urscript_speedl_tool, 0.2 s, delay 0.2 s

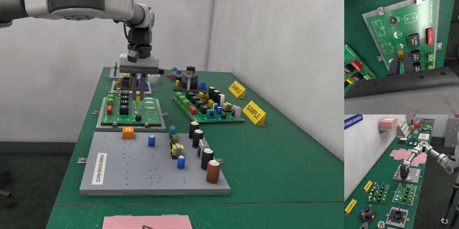R -83 289 947, 0 100 0, -99 0 -12, 11. Base. Camera 342, 2 34 94, 100 -7 0

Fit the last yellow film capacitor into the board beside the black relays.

speedl(in_tool([-0.007, 0.002, 0.005, 0.00, 0.00, 0.00]), a=5)
rq_move(255)
set_base([0.000, 0.000, 0.00])
